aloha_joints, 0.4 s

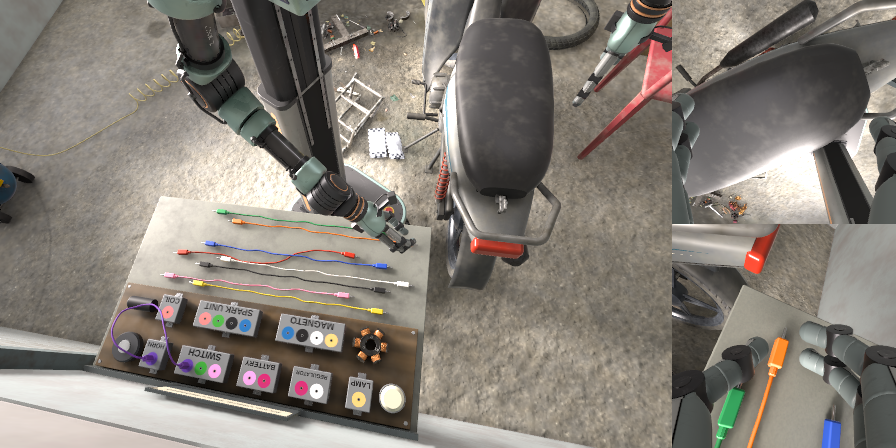R joints -30 -1 95 43 -28 0, 370 -154 38, 66 33 -67, 69 -61 38, 23, tips 0 -20 146, 12 20 147, -12 19 147. L joints 19 16 94 16 -112 91, 502 326 221, 0 0 -100, 0 -100 0, 126, tips 0 75 145, 12 -74 147, -12 -74 147. Torso joints 917. Base. Camera 501 -447 844, -32 24 -91, 76 64 -10
[0.325, 0.272, 1.635, 0.279, -1.958, 1.589, 1.00, 0.000, 0.075, 0.145, 0.012, -0.074, 0.147, -0.012, -0.074, 0.147, -0.516, -0.020, 1.664, 0.744, -0.496, 0.006, 0.18, 0.000, -0.020, 0.146, 0.012, 0.020, 0.147, -0.012, 0.019, 0.147, 0.917, 0.000, 0.000, 0.000]

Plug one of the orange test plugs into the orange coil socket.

[0.326, 0.272, 1.633, 0.279, -1.958, 1.589, 1.00, 0.000, 0.075, 0.145, 0.012, -0.074, 0.147, -0.012, -0.074, 0.147, -0.499, -0.016, 1.615, 0.787, -0.475, -0.040, 0.10, 0.000, -0.015, 0.146, 0.012, 0.015, 0.147, -0.012, 0.014, 0.147, 0.917, 0.000, 0.000, 0.000]
